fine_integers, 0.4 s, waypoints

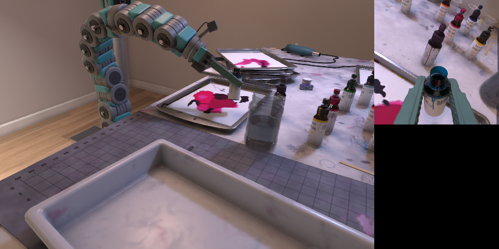R 608 -48 950, 85 16 -50, 33 -90 27, 30. Camera 854 -719 1178, -46 76 -46, 85 53 2
60754,-4825,94989,25866,6648,15305,3030

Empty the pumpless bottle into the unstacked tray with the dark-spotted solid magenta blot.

59777,-5062,94097,23173,9504,14497,2569
